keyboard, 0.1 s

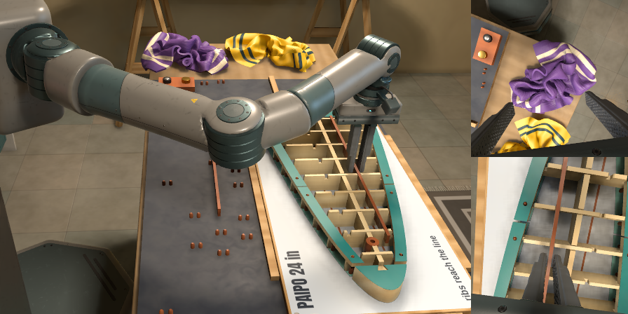R 293 675 981, 0 100 0, -100 0 -10, 13. L -133 514 1678, 0 100 0, -58 0 81, 128. Base. Camera 1620, 2 56 83, 100 -4 0

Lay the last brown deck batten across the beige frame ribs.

R> r8
